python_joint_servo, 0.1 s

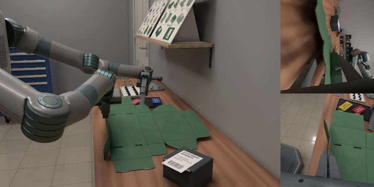R joints 63 24 -78 105 -98 59 -28, 520 101 895, -9 64 -76, 98 18 3, 3. L joints 57 34 -45 34 -56 101 -8, 687 294 912, -12 -94 -31, 6 -32 95, 70. Torso joints 733. Base. Camera 666 -987 1298, 1 96 -27, 100 -1 -1
right.servo_j([1.102, 0.422, -1.364, 1.830, -1.708, 1.026, -0.491])
right.gripper.move(0.003)
left.servo_j([0.995, 0.602, -0.781, 0.599, -0.973, 1.767, -0.140])
left.gripper.move(0.070)
torso.move(0.733)
base.move(0.000, 0.000, 0.000)

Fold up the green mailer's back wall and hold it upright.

right.servo_j([1.096, 0.425, -1.361, 1.830, -1.704, 1.019, -0.496])
right.gripper.move(0.000)
left.servo_j([0.972, 0.557, -0.787, 0.638, -0.981, 1.696, -0.119])
